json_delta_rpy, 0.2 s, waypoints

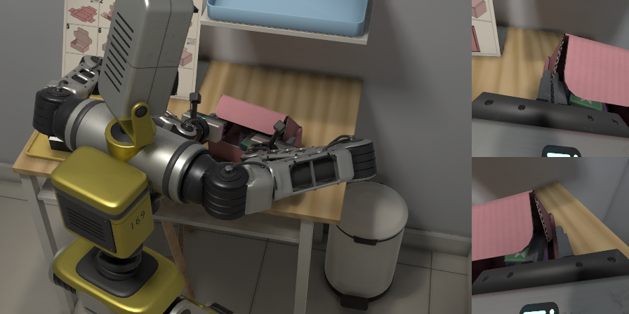R 491 -116 105, 91 9 -39, 10 -100 1, 22. L 477 82 105, 92 8 -40, 8 -100 0, 2. Base. Camera -767 -771 1457, 59 38 -71, 53 -85 -1

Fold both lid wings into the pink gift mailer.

{"right": {"position": {"x": -29.6, "y": -10.5, "z": 12.3}, "rotation": {"roll": -0.8, "pitch": 1.0, "yaw": 1.5}}, "left": {"position": {"x": -0.2, "y": -0.5, "z": 0.3}, "rotation": {"roll": 0.0, "pitch": -0.2, "yaw": 0.0}, "grip": 0.00}}
